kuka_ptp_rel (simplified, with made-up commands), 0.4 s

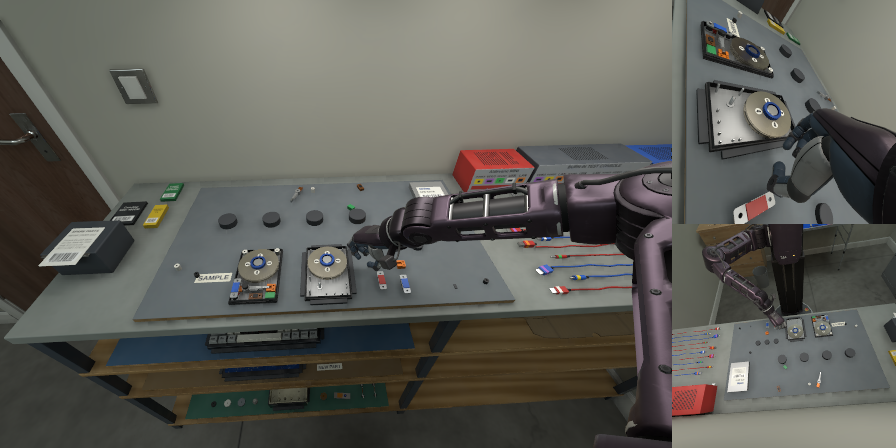R joints 104 40 -127 104 73 -26 33, 520 -88 895, -1 1 -100, 73 68 0, 10, tips 14 24 91, 14 55 92, 5 37 63, -8 34 56, -18 33 50. Torso joints 644. Base. Camera 134 -7 1371, 73 -3 -68, -5 -100 0

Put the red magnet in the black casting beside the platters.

PTP_REL {A1 -10.73, A2 5.93, A3 16.04, A4 -9.29, A5 36.26, A6 -13.10, A7 -63.17}
GRIP(9.3)
SET_torso({t1 -2.0})
